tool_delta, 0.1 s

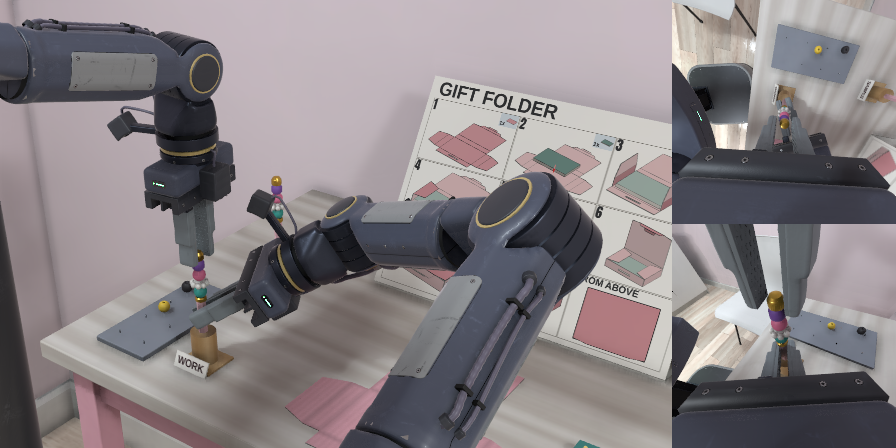R -170 647 1065, -84 53 9, 10 -1 99, 9. L -171 559 1063, 0 100 0, 49 0 87, 21. Base. Camera 717, -1 44 90, 100 1 0

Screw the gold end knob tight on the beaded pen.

R499499501500500500491 L501500500500500435500 B500500500
